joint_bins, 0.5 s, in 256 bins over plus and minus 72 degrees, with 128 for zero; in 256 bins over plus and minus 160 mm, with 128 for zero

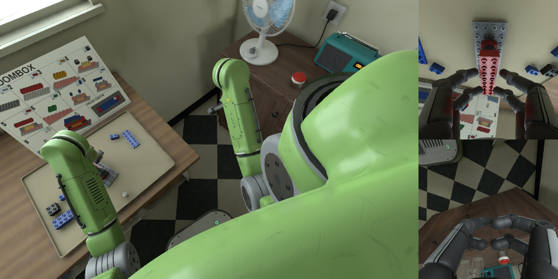R joints 17 -40 77 81 110 144 107, 387 -345 924, 5 -23 -97, 99 -10 7, 0, tips 0 0 147, 18 11 108, -18 11 108, -18 -11 108. L joints -8 -5 25 102 120 127 77, 521 200 885, 36 21 -91, -50 87 0, 36, tips 18 27 146, 18 -25 145, -18 -17 143, -18 17 143. Torso joints 711. Base. Camera 85 -35 1538, 39 -25 -89, -54 -84 0

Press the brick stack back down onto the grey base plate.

104 130 117 133 119 87 112 0 128 128 128 128 128 128 128 128 128 128 128 128 129 128 130 126 128 128 127 96 128 128 129 128 127 129 128 122 130 128 134 130 126 128 128 128
